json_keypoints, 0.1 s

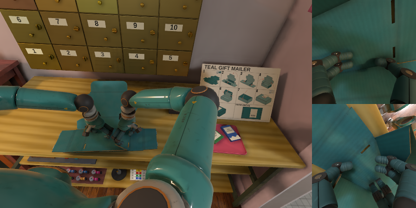R 480 -92 18, -12 15 -98, -81 56 18, 47, tips 0 -33 130, 12 31 131, -12 31 131. L 514 35 4, 13 -7 -99, 26 97 -3, 46, tips 0 32 130, 12 -31 131, -12 -31 131. Base. Camera 28 -230 651, 75 0 -66, 3 -100 4
{"right": {"points": [494.8, -109.7, 135.6, 507.4, -110.6, 11.7, 453.6, -73.5, 23.8], "thumb": [0.0, -32.8, 129.7], "index": [11.5, 30.8, 130.7], "middle": [-11.5, 30.9, 130.9]}, "left": {"points": [498.6, 42.9, 122.7, 522.4, 66.4, 2.8, 505.3, 2.7, 5.1], "thumb": [0.0, 31.8, 129.6], "index": [11.5, -31.4, 130.5], "middle": [-11.5, -31.2, 130.6]}, "base": [0.0, 0.0, 0.000]}

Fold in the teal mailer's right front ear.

{"right": {"points": [503.0, -119.8, 136.6, 516.5, -119.8, 12.8, 462.2, -83.2, 24.8], "thumb": [0.0, -32.7, 129.7], "index": [11.5, 31.6, 130.8], "middle": [-11.5, 30.9, 130.7]}, "left": {"points": [496.2, 43.0, 113.2, 521.4, 72.2, -6.5, 501.8, -0.5, -4.7], "thumb": [0.0, 34.7, 131.1], "index": [11.5, -43.0, 136.4], "middle": [-11.5, -30.5, 130.8]}}
